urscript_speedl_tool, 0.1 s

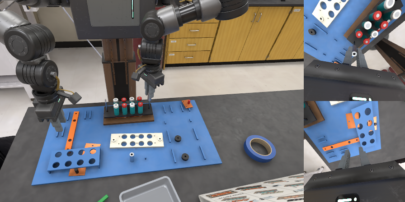R -282 511 414, 0 100 0, 6 0 -100, 28. L 14 531 605, -1 100 0, -62 0 79, 14. Base. Camera 662, 3 69 73, 100 -5 0

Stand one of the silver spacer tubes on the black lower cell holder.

speedl(in_tool([0.000, 0.000, 0.000, 0.00, 0.00, 0.00]), a=5) # right
rq_move(191) # right
speedl(in_tool([-0.002, 0.007, 0.107, 0.00, 0.00, 0.00]), a=5) # left
rq_move(255) # left
set_base([0.000, 0.000, 0.00])
